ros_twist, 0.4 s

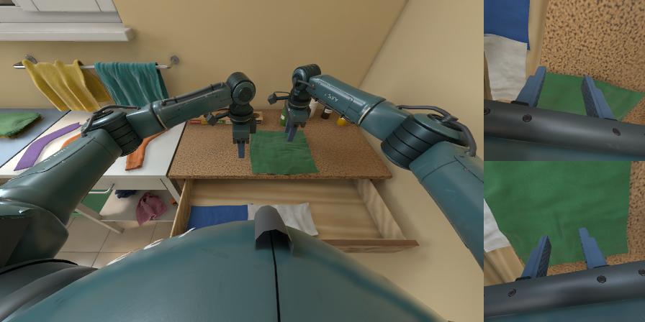R 604 -101 868, 0 1 -100, 99 14 0, 41. L 495 67 876, 0 -1 -100, 99 14 0, 51. Base. Camera 106 11 1273, 64 9 -76, 14 -99 0

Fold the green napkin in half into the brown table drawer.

right_twist: {linear: {x: 0.011, y: -0.097, z: 0.000}, angular: {x: 0.00, y: 0.00, z: 0.00}}
right_gripper: {position: 0.050}
left_twist: {linear: {x: 0.129, y: -0.084, z: -0.016}, angular: {x: 0.00, y: 0.00, z: 0.00}}
left_gripper: {position: 0.051}
cmd_vel: {linear: {x: 0.000, y: 0.000}, angular: {z: 0.000}}
